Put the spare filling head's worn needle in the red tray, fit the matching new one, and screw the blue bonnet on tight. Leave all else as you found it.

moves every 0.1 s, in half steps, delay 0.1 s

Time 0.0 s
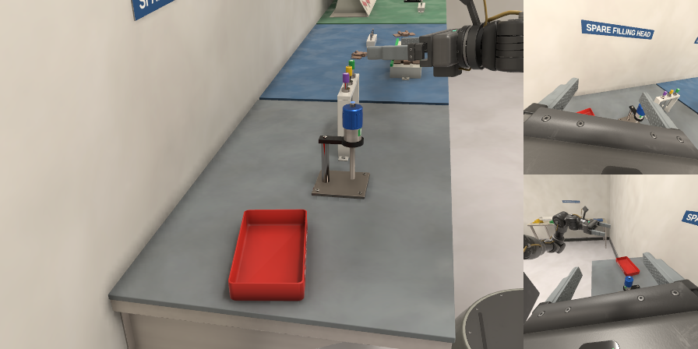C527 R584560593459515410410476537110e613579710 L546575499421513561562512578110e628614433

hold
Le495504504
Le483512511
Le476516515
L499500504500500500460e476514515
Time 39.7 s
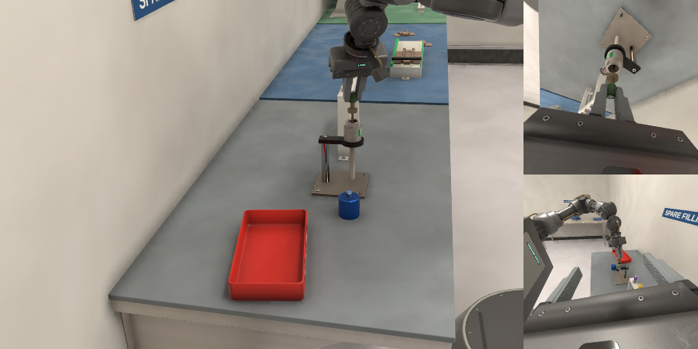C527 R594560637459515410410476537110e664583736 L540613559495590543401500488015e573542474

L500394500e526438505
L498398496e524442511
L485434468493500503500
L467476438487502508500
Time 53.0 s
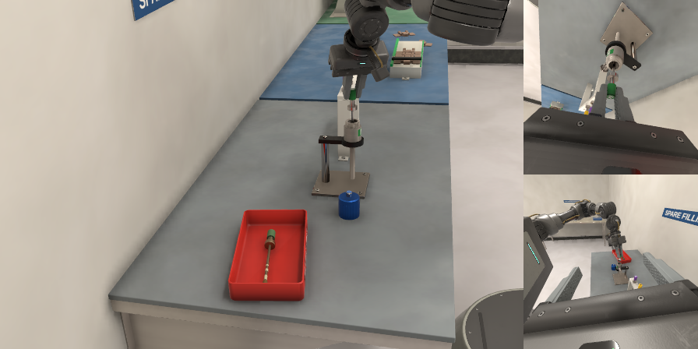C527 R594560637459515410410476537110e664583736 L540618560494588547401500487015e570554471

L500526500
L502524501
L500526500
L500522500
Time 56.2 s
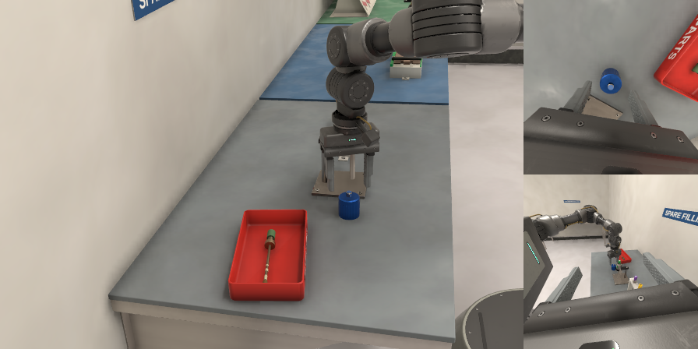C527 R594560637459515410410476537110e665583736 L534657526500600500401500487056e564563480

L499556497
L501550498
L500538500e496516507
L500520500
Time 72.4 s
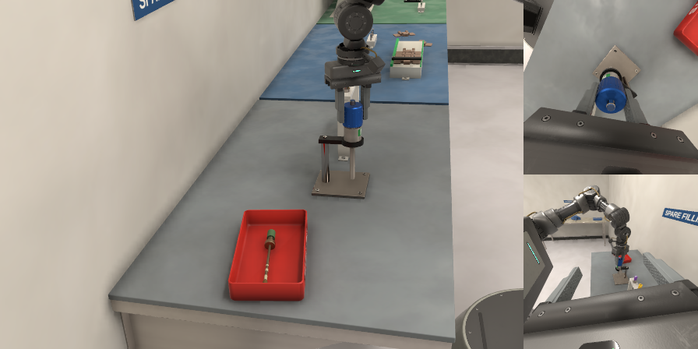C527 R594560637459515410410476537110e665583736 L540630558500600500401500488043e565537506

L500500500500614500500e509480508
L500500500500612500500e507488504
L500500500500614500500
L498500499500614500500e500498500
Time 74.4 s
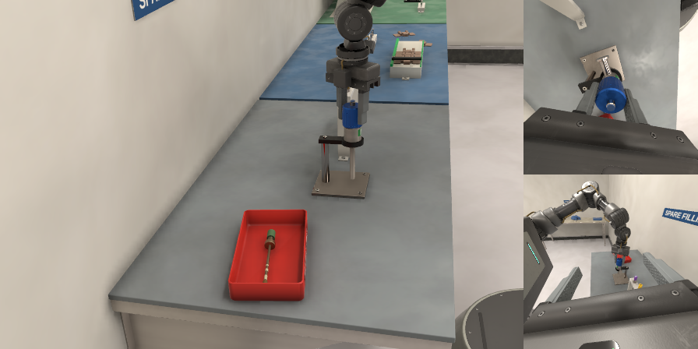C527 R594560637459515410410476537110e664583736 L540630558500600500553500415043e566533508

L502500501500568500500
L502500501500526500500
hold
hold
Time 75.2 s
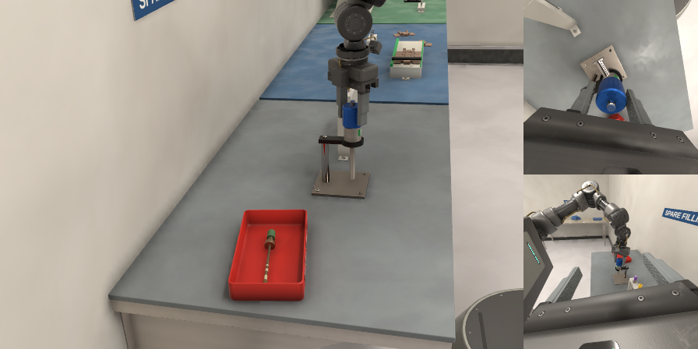C527 R594560637459515410410476537110e665583736 L540630558500600500571500430052e566534508

L500500500500386500500
L500500500500386500500
L501500498500386500500
L501500498500388500500
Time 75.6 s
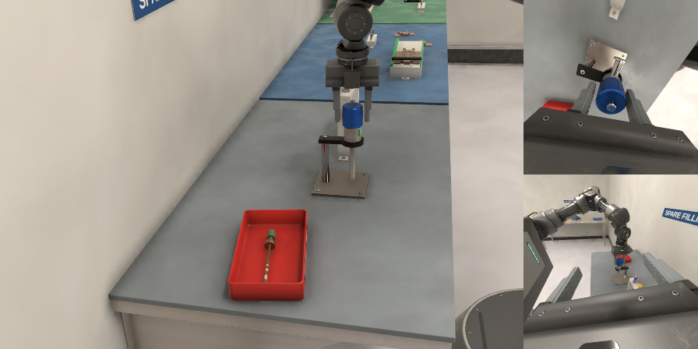C527 R594560637459515410410476537110e664583736 L540630558500600500600500507052e564539505

L500500500500390500500e495514497
L500500500500390500500
L500500500500388500500e500500500
L500500500500388500500
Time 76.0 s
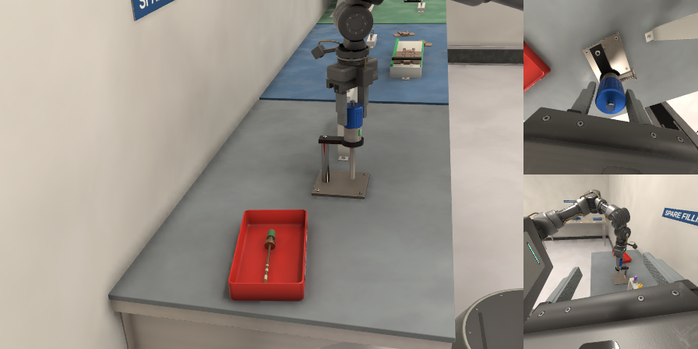C527 R594560637459515410410476537110e664583736 L540630558500600500571500571052e563541504

L500498500500388500500e498504499
L501500498500388500500e502494501
L500500500500388500500
L502500501500388500500e500502500
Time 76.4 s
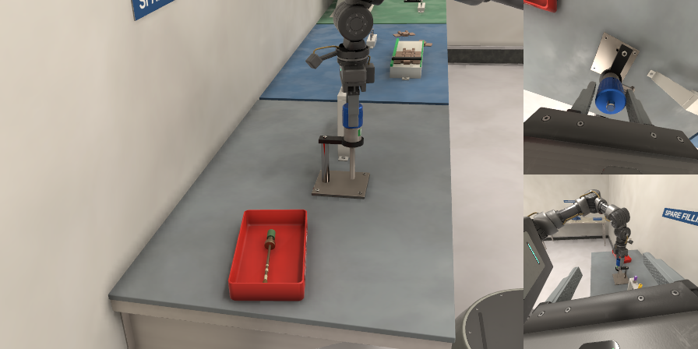C527 R594560637459515410410476537110e664583736 L540630558500600500485500599052e563541504

L500500500500388500500e503494502
L500500500500386500500
L500500500500386500500e498504499
L501500498500388500500e502494501
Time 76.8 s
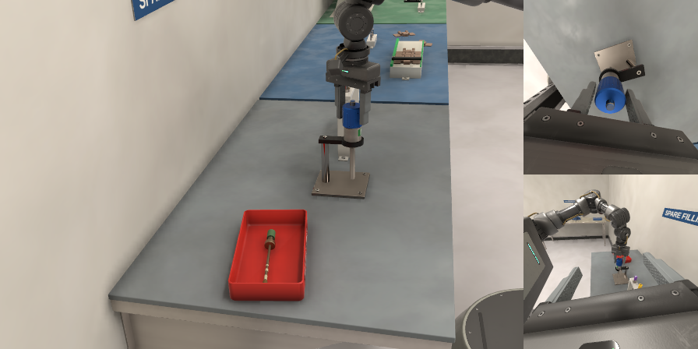C527 R594560637459515410410476537110e664583736 L540630558500600500416500555052e563542504

L501500498500388500500
L500500500500388500500e500498500
L500500500501388498500e502494501
L500498500500386500500
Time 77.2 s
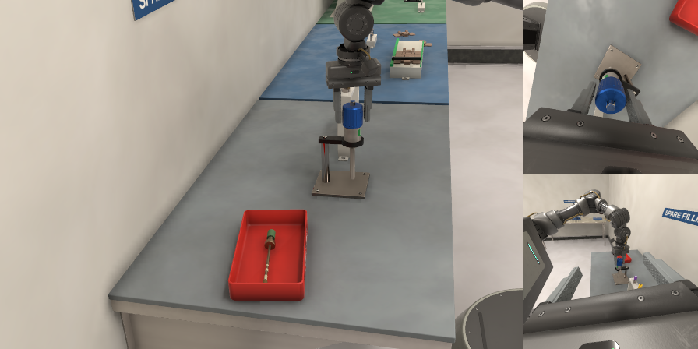C527 R594560637459515410410476537110e664583736 L540630558500600500401500486052e563541504

L500500500500386500500e500502500
L500500500500388500500e502496501
L500500500500388500500
L500500500500402500460
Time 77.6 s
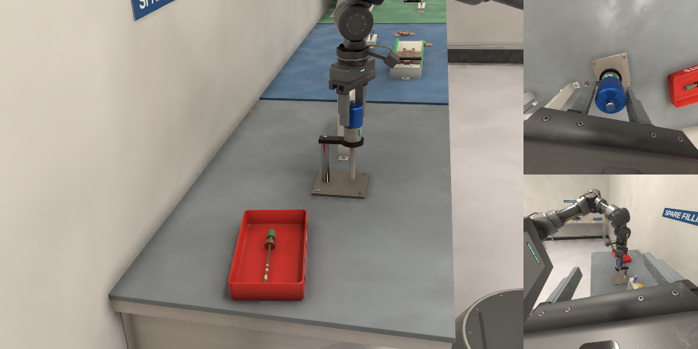C527 R594560637459515410410476537110e664583736 L540630558500600500453500412052e563542505

L501500498500478500460e499502497
L500498500500564500460
L500498500500604500460e507480504
L500500500500614500490
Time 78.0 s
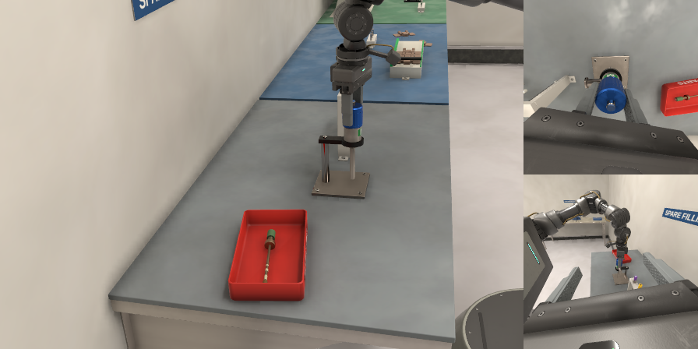C527 R594560637459515410410476537110e664583736 L540630558500600500434500425044e563541505

L500500500500614500490
L500498500500612500490e508478505
L500498500500612500500
L500498500500612500500
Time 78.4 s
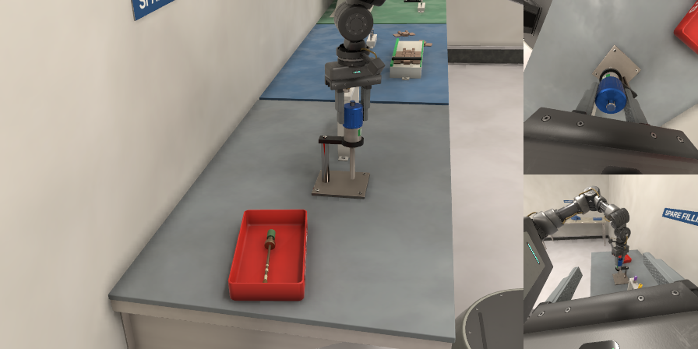C527 R594560637459515410410476537110e664583736 L540630558500600500400500499044e565537506

L500498500500614500500e509478508
L500498500500612500500
L498498499500612500500e502496504
L498498499500612500500
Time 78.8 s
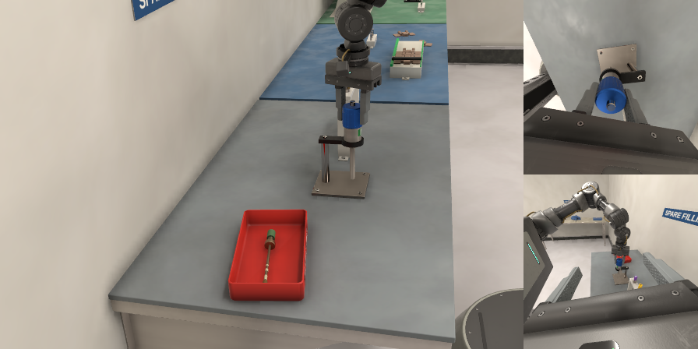C527 R594560637459515410410476537110e664583736 L540630558500600500425500566044e566534508

L498498499499612502500e498504499
L498498499499614502500
L498498499500614500500
L497498501499614502500e499500502
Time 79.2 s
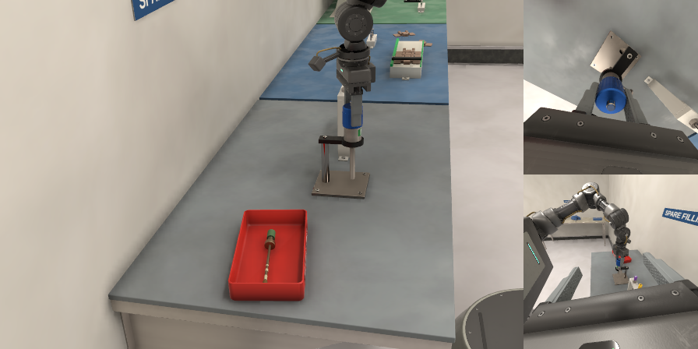C527 R594560637459515410410476537110e664583736 L540631558500600500509500600044e566534508

L497498501499612502500
L499498502500612500500e499502497
L499498502500612500500
L499498502499612502500
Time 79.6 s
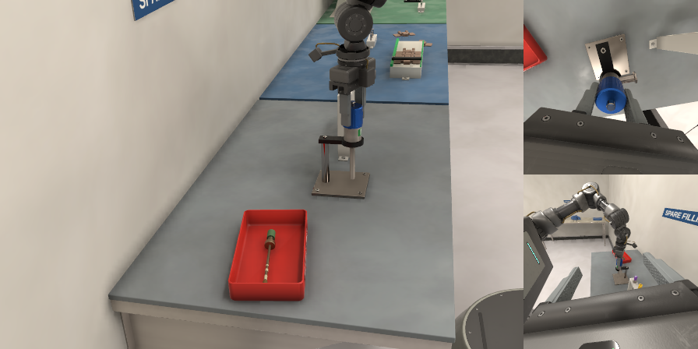C527 R594560637459515410410476537110e664583736 L540631558500600500579500561044e566534508

L499498502499614502500e500500500
L499498502500612500500
L499498502500614500500e498504499
L499498502500614500500
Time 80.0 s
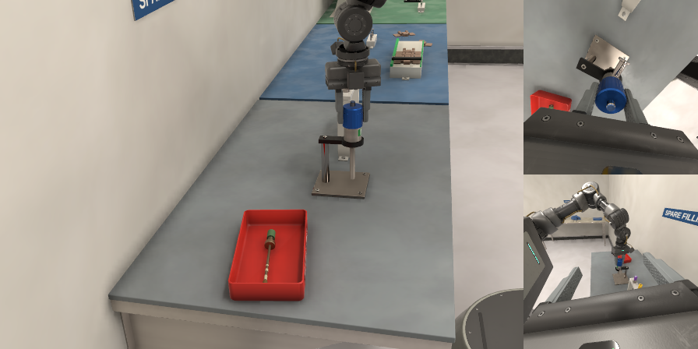C527 R594560637459515410410476537110e664583736 L540631558500600500600500493044e566534508

L499498502500614500500e502496501
L499498502502614501500e499500497
L499498502502612501500
L501498503500604500500
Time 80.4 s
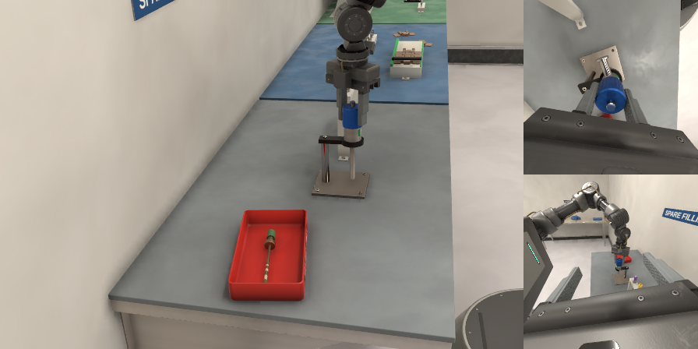C527 R594560637459515410410476537110e665583736 L540631558500600500553500415044e566533508

L502498501500566500500
L502498501502526501500
hold
hold
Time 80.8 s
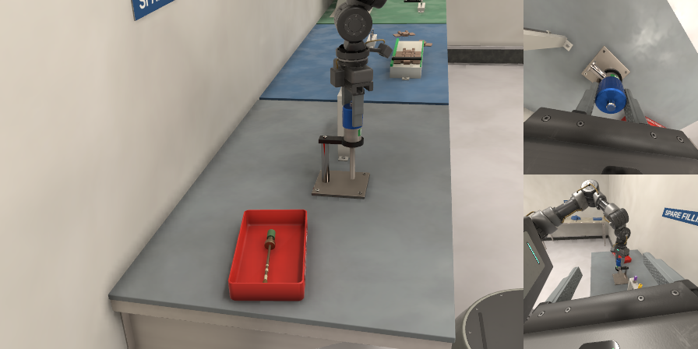C527 R594560637459515410410476537110e665583736 L540631558500600500526500403044e566532509

L502498501500454500510
L502498501500410500509
L502498501502392501500
L500500500500390500500
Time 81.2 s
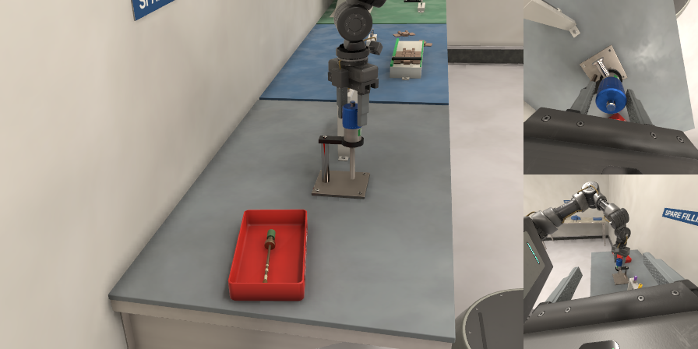C527 R594560637459515410410476537110e665583736 L540630558500600500563500422053e566534508

L498502499500390500500
L498502499500390500500
L501500498500390500500
L502500501500390500500e496512495
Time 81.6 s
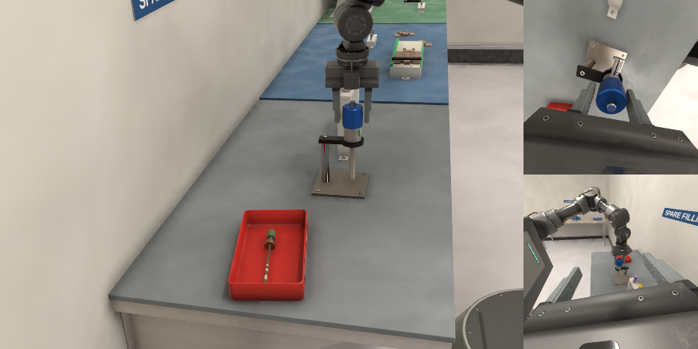C527 R594560637459515410410476537110e665583736 L540631558500600500600500492053e564539506

L500500500500390500500
L500498500500392500500
L501500498500390500500e501500498
L501502498500390500500
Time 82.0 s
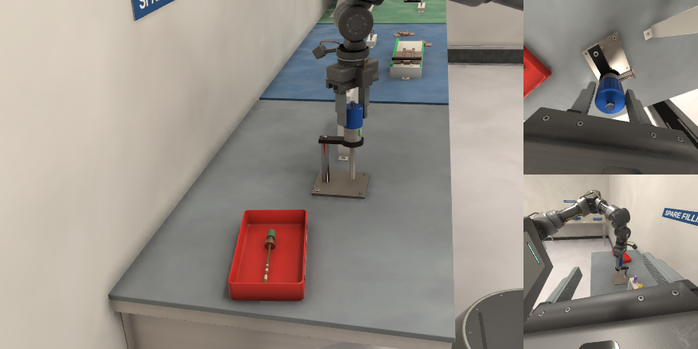C527 R594560637459515410410476537110e665583736 L540631558500600500575500567053e563542504

L500500500500390500500e498504499
L500500500500390500500e501496503
L500500500500390500500
L500498500500390500500e498506499
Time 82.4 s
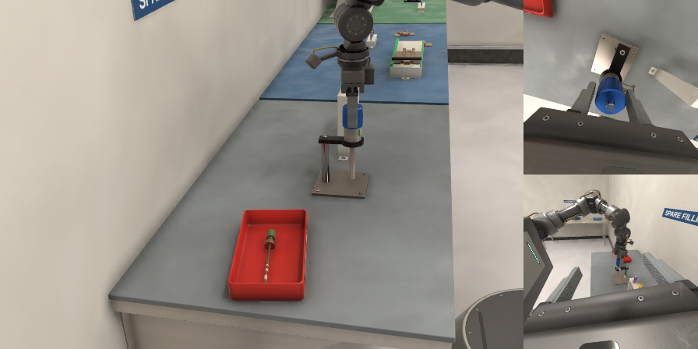C527 R594560637459515410410476537110e664583736 L540631558500600500503500600053e563541505

L500500500500390500500e502494501
L500500500500390500500
L500500500500390500500e500500500
L501500498500390500500e502494504
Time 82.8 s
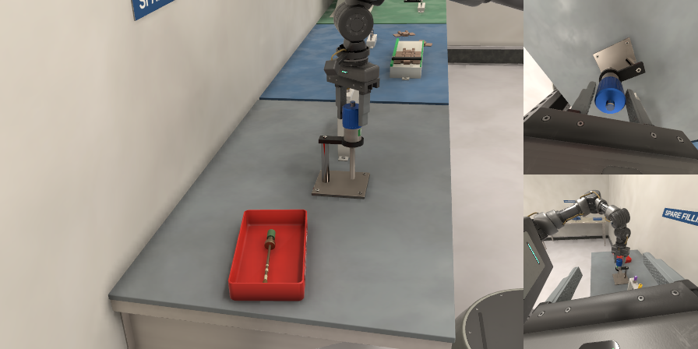C527 R594560637459515410410476537110e664583736 L540631558500600500429500571053e563542505

L501498498500392500500
L500498500500392500500e499504497
L500500500500390500500e502496501
L500500500500390500500
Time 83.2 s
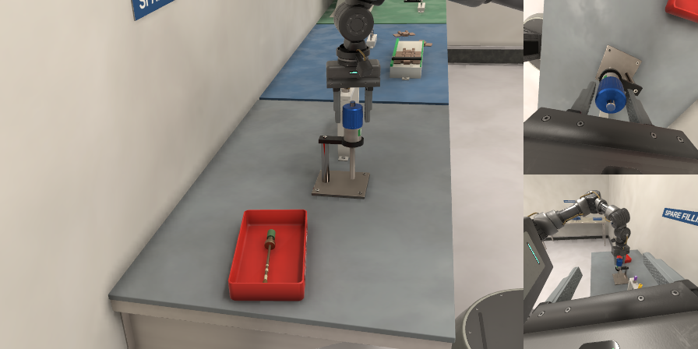C527 R594560637459515410410476537110e664583736 L540631558500600500400500498053e563542504

L500500500500390500500e498506496
L500500500500406500460e503492499
L500500500500482500460
L500500500500562500460e507480504
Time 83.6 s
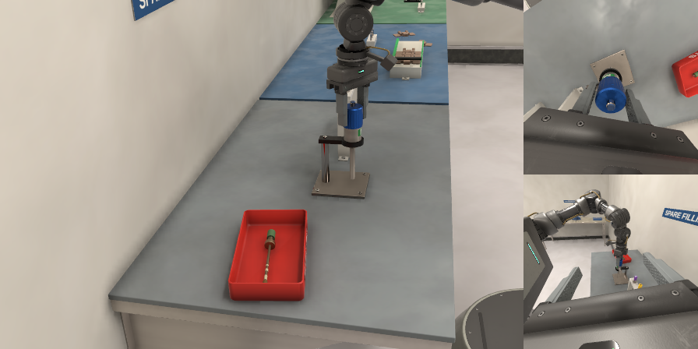C527 R594560637459515410410476537110e664583736 L540631558500600500421500439043e563541505

L500500500500600500490
L500500500500608500490
L500500500500610500490e507482507
L500500500500610500500
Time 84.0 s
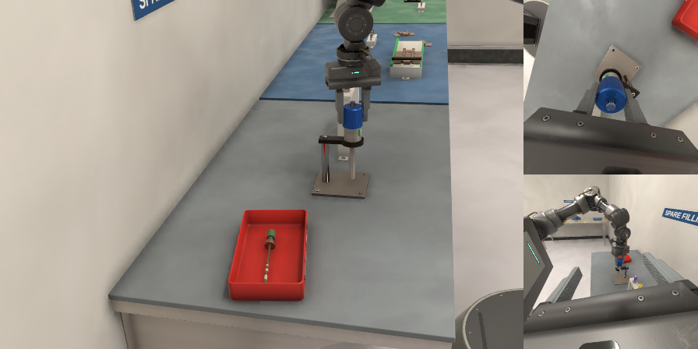C527 R594560637459515410410476537110e665583736 L540631558500600500401500511043e565537506

L500500500500608500500
L498500499500608500500
L498500499500610500500e502494504
L498500499500610500500
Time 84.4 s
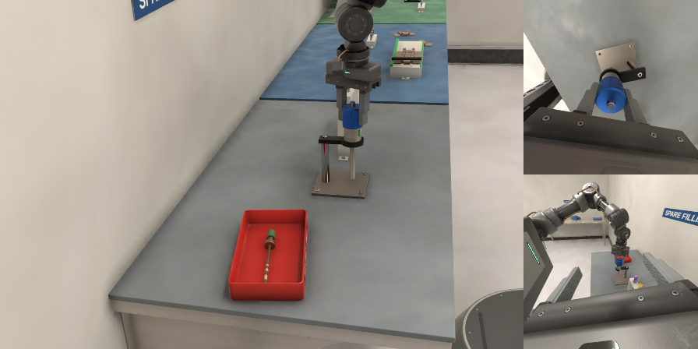C527 R594560637459515410410476537110e664583736 L540631558500600500439500580043e566534507

L498500499500610500500e500502500
L498500499499608502500
L497500501499608502500
L497500501500610500500e497504501
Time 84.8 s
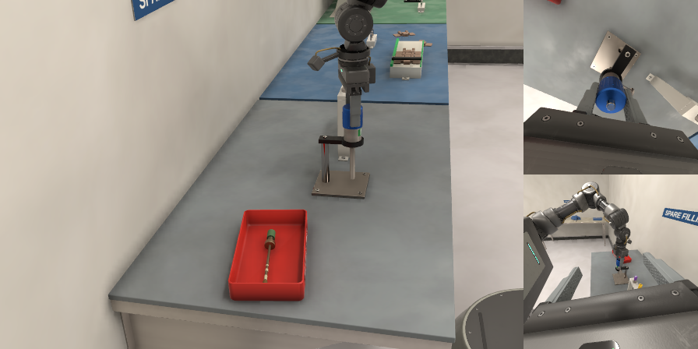C527 R594560637459515410410476537110e664583736 L540631558500600500516500599043e566533508

L497500501500610500500
L497500501500608500500e497506498
L499500502499610502500
L499500502499610502500
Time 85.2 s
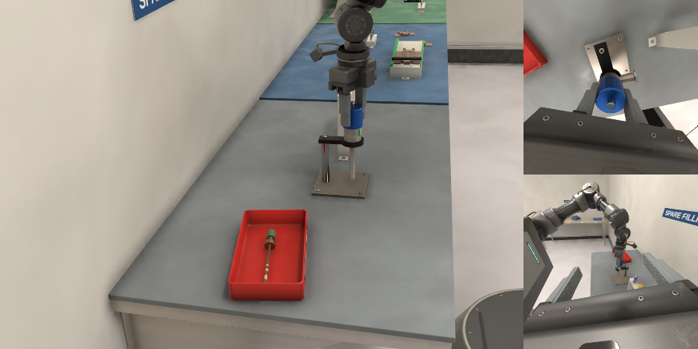C527 R594560637459515410410476537110e664583736 L540631558500600500576500565043e566534507

L499500502500610500500e500502500
L499500502500602500500
L499500502500564500500
L499500502500524500500
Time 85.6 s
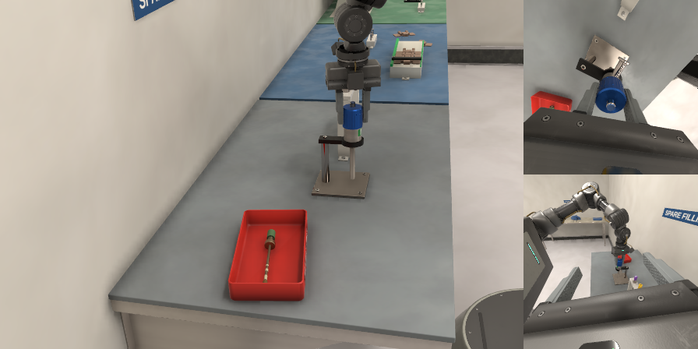C527 R594560637459515410410476537110e664583736 L540631558500600500600500494043e566534508

hold
hold
L499500502500522500500
L499500502500540500500e498504496
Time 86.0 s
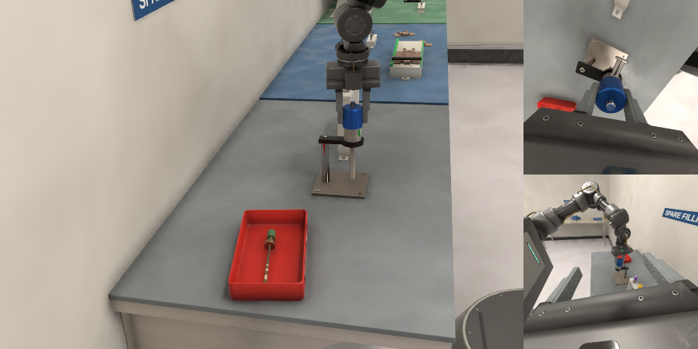C527 R594560637459515410410476537110e664583736 L540631558500600500599500486043e566534508

L499500502500538500500e494512494
L499500502500530500500
L501500503502518501500
hold
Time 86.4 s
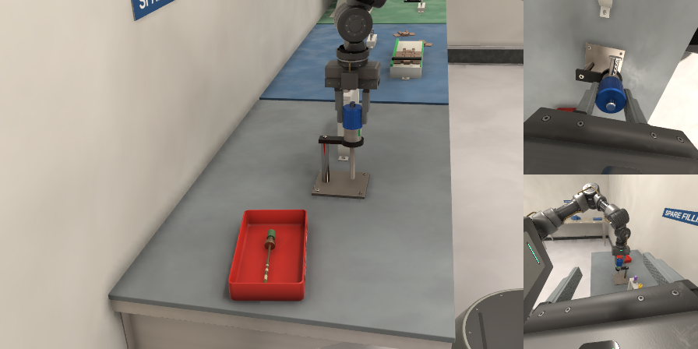C527 R594560637459515410410476537110e664583736 L540631558500600500595500468043e565535507

L500500500500506500500
hold
L500500500500506500515
hold
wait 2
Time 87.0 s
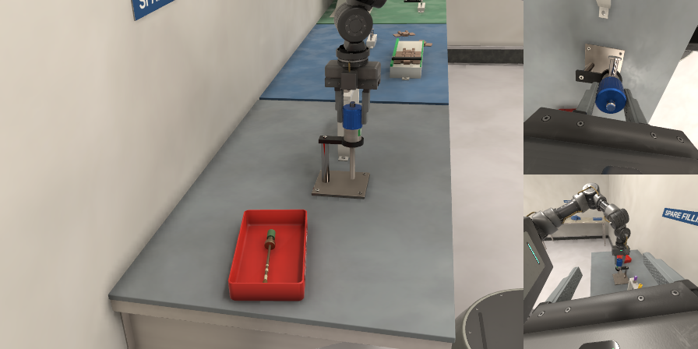C527 R594560637459515410410476537110e664583736 L540631558500600500594500466056e565535507

L500496500500502500517
L500472500
L501446498502500501538
L503424492506500502500
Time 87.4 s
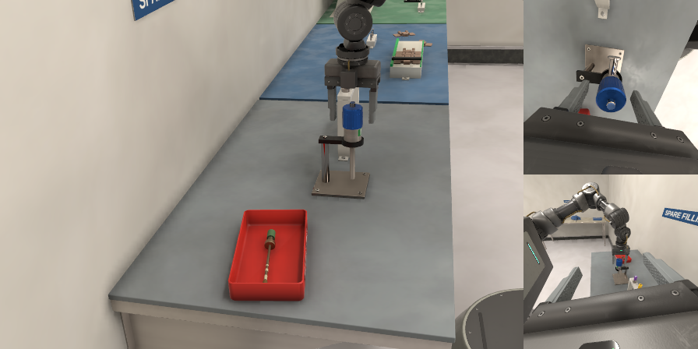C527 R594560637459515410410476537110e664583736 L540627558500600500594500465082e567531506

L503412481512500500500
L505412467522500503500
L506424458528500504500
L505444463527500503500
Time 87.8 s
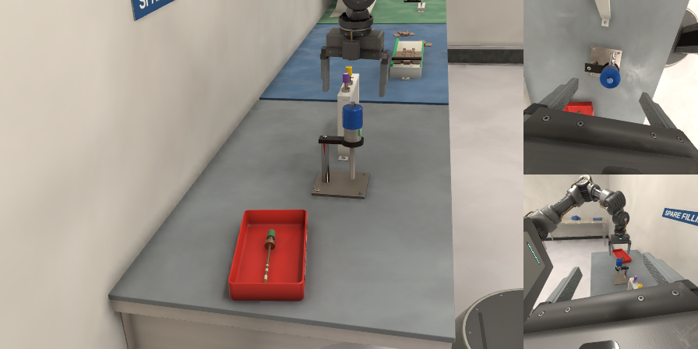C527 R594560638459515410410476537110e664583736 L541611555499600510594505465110e573525495

L503460473521500502500
L500478488
L500492500
L499500504500500500500
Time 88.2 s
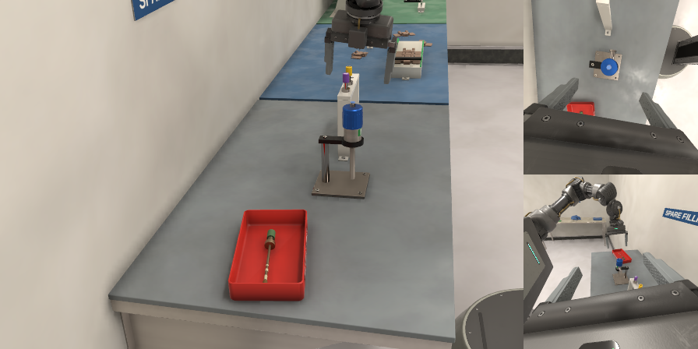C527 R594560637459515410410476537110e664583736 L541602548497597524593511466110e579525480

hold
hold
hold
hold
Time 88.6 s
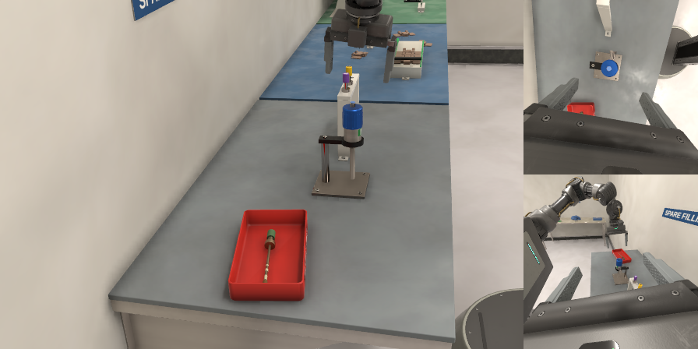C527 R594560637459515410410476537110e664583736 L541602549497597524593512466110e578525480

hold
hold
hold
hold
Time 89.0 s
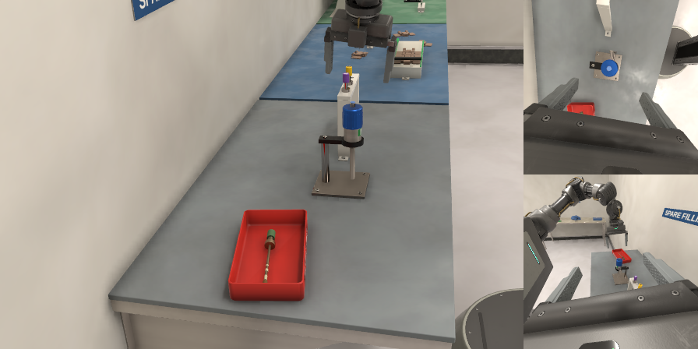C527 R594560637459515410410476537110e664583736 L541602549497597524593511466110e578525480

hold
hold
hold
hold
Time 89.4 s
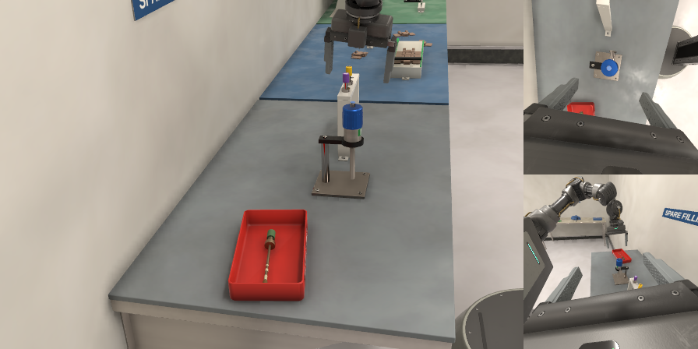C527 R594560637459515410410476537110e664583736 L541602549497597524593511466110e578525480

hold
hold
